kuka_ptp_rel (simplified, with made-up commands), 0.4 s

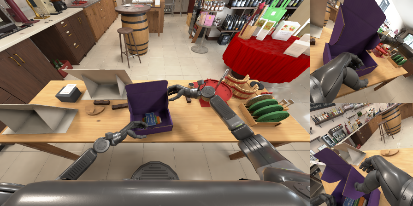R joints 32 35 -34 85 103 -50 12, 496 -81 992, -27 87 -40, 95 30 0, 47, tips 14 15 124, 21 78 126, 4 77 126, -12 78 121, -27 81 109. L joints -15 37 -24 118 82 -24 16, 303 55 909, -6 -93 -36, -100 8 -2, 45, tips 15 -17 124, 21 -77 125, 4 -77 125, -13 -77 122, -28 -79 109. Torso joints 379. Base. Head 0 52. Camera 65 -2 1464, 62 0 -78, 0 -100 0

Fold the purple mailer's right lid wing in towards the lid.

R: PTP_REL {A1 0.16, A2 -0.30, A3 -1.50, A4 1.53, A5 -1.41, A6 1.77, A7 1.98}
R: GRIP(31.7)
R: SET_thumb({thumb_x 0.4, thumb_y 5.9, thumb_z 0.6})
R: SET_index({index_x 0.0, index_y -7.2, index_z 0.0})
R: SET_middle({middle_x 0.0, middle_y -7.0, middle_z 0.0})
R: SET_ring({ring_x 0.0, ring_y -5.9, ring_z 0.0})
R: SET_little({little_x -0.1, little_y -6.2, little_z 0.0})
L: GRIP(44.3)
L: SET_little({little_x 1.4, little_y 1.2, little_z 1.1})
